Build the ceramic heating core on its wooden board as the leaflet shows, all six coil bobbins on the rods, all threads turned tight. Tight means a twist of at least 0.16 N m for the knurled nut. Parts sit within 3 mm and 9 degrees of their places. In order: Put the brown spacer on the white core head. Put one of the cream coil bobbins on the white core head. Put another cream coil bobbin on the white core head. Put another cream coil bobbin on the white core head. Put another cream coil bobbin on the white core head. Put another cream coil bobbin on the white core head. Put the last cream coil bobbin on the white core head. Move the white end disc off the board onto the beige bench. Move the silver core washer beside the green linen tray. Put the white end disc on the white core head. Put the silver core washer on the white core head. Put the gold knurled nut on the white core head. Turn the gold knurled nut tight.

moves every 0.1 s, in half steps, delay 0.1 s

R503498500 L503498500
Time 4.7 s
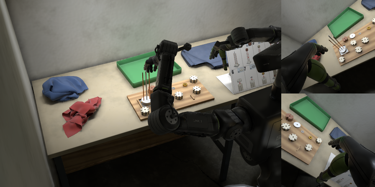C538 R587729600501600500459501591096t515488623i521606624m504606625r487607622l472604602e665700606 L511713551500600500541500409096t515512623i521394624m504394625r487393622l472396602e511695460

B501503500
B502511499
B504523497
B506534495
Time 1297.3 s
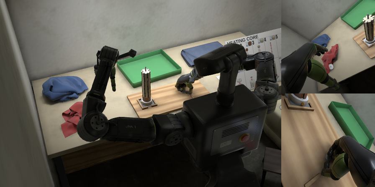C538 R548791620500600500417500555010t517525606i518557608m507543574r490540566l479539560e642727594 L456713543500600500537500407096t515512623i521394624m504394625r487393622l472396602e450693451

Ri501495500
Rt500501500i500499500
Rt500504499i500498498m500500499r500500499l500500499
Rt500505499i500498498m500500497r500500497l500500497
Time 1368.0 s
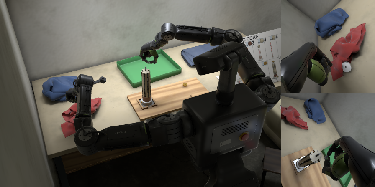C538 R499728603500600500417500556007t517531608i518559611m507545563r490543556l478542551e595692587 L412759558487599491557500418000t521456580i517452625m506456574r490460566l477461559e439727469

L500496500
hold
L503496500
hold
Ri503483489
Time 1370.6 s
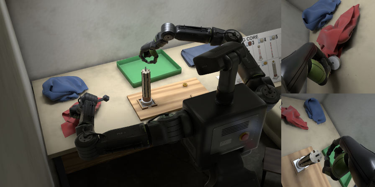C538 R499728603500600500417500556006t517531608i520558611m507545563r490543556l478542551e595692587 L412785557486599490557500418000t521456580i517452625m506456574r490460566l477461559e440731466

L507506500
L513504499
L515504496
L515504496
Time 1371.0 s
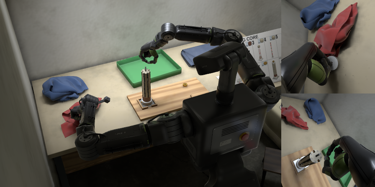C538 R499728603500600500417500556006t517531608i520558611m507545563r490543556l478542551e595692587 L413787557486599490557500418000t521456580i517452625m506456574r490460566l477461559e440732466

L517504497
L517502497
L520502497
L524502495
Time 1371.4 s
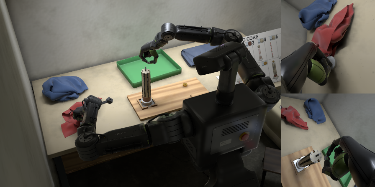C538 R499728603500600500417500556006t517531608i520558611m507545563r490543556l478542551e595692587 L416788557486599491557500418000t521456580i517452624m506456574r490460566l477461559e440731465

L526502494
L528502496
L528498496
Ri502483488 L528496496
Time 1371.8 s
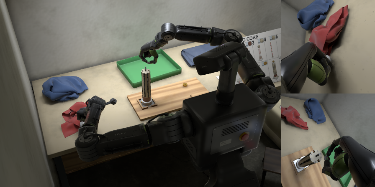C538 R499728603500600500417500556006t517531608i520558611m507545563r490543556l478542551e595692587 L422789556486599490557500418000t521456580i517452624m506456574r490460566l477461559e440731464

L528496496
L528498496
L525498496
L517496497
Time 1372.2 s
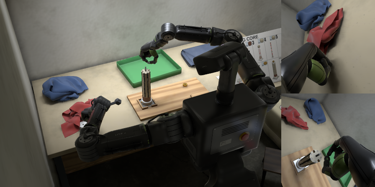C538 R499728603500600500417500556007t518530609i518558610m507545563r490543556l478542551e595692587 L427789555486599490557500418000t521456580i517452624m506456574r490460566l477461559e440731464

L507496498
hold
hold
L503482500
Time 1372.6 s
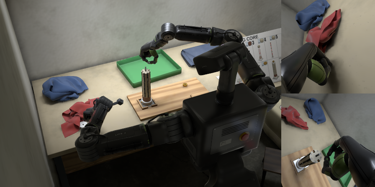C538 R499728603500600500417500556007t518529609i518557609m507545563r490543556l478542551e595692587 L428789555486599490557500418000t521456580i517452624m506456574r490460566l477461559e440731464

L500464500
L489452502501500498500
Rt499510492i503486491 L476450502504500495500
L455462504506500492500
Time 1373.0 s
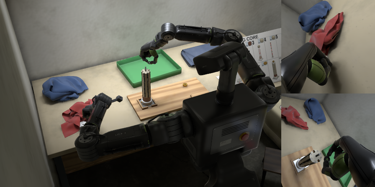C538 R499728603500600500417500556007t518528610i519555607m507545563r490543556l478542551e595692587 L427782555487599491557500418000t521456580i517452624m506456574r490460566l477461559e440729463

Rt499512491i502488494 L440478508507500490500
L447488508506500492500
Rt500513489i500495502 L461492506505500494500
Rt502512494i500496502 L480494503
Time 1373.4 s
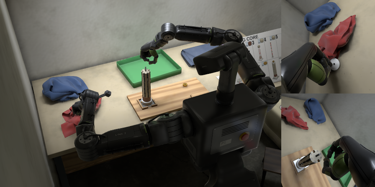C538 R499728603500600500417500556000t517533606i521545601m507545563r490543556l478542551e595692587 L415778557493600495557500418000t521456580i517452624m506456574r490460566l477461559e440729463

Rt502512494
Ri501494498 L503498500502500501500
Rt502510495i501493495
L502498497
